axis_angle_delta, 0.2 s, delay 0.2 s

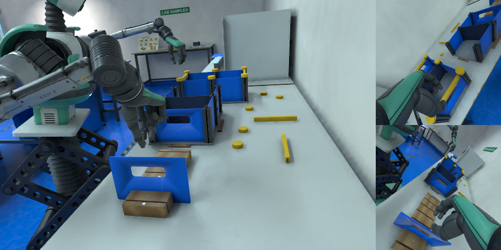R 312 -442 959, 3 7 -100, 36 93 7, 18, tips 15 30 124, 24 63 125, 6 63 125, -10 40 66, -21 39 59. L 500 431 1009, 0 -1 -100, -70 71 0, 26, tips 15 -26 124, 23 -67 126, 6 -67 125, -10 -40 66, -21 -39 59. Base. Camera 344 -993 1184, 11 93 -35, 98 -16 -10

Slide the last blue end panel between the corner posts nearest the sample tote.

right position: -0.6 -1.6 -0.7; rotation: -0.41 0.91 0.04 0.5; gripper: 1.8; thumb: 0.0 0.0 0.0; index: 0.0 0.0 0.0; middle: 0.0 0.1 0.0; ring: 0.0 0.0 -0.1; little: 0.0 0.0 0.0
left position: 0.0 0.0 0.0; gripper: 2.6; thumb: 0.0 0.0 0.0; index: 0.0 0.0 0.0; middle: 0.0 0.0 0.0; ring: 0.0 0.0 0.0; little: 0.0 0.1 0.0
base: 0.0 0.0 0.0
